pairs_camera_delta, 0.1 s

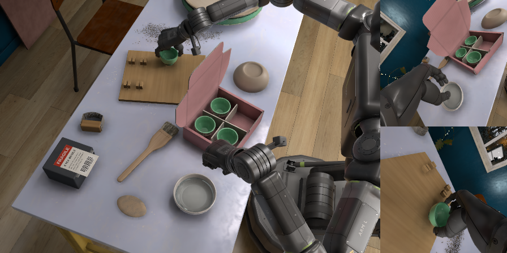R -82 -276 1449, -6 32 95, -100 6 -8, 43, tips 15 6 124, 15 85 125, 6 44 68, -10 40 60, -21 40 54. L 86 109 1038, -4 55 83, 58 69 -43, 20, tips 15 -29 125, 24 -64 125, 7 -64 126, -10 -40 66, -21 -39 59. Base. Camera 1114, 4 -55 -83

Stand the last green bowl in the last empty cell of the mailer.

R: position x=+0 y=-2 z=-2 grip=-15 thumb thumb_x=+1 thumb_y=+16 thumb_z=-1 index index_x=+1 index_y=-15 index_z=-1 middle middle_x=+0 middle_y=+0 middle_z=-3 ring ring_x=+0 ring_y=+0 ring_z=-2 little little_x=+0 little_y=+0 little_z=-1 | L: position x=+0 y=+0 z=+0 grip=+1 thumb thumb_x=+0 thumb_y=+0 thumb_z=+0 index index_x=+0 index_y=+0 index_z=+0 middle middle_x=+0 middle_y=+0 middle_z=+0 ring ring_x=+0 ring_y=+0 ring_z=-1 little little_x=+0 little_y=+0 little_z=+0 | base forward=+0 left=+0 turn_left=+0.0
